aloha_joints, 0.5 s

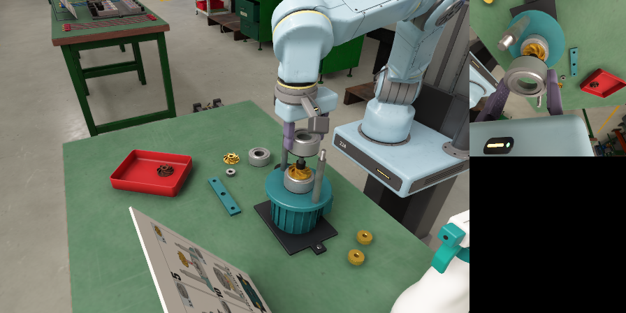R joints -44 41 -43 67 -3 98 65, 606 227 1046, 0 0 -100, 100 0 0, 58. Torso joints 452. Camera 901 626 1364, -33 -74 -58, -90 43 -2
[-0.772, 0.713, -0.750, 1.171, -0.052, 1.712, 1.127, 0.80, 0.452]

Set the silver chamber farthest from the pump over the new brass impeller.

[-0.774, 0.727, -0.741, 1.230, -0.008, 1.635, 1.132, 0.67, 0.452]
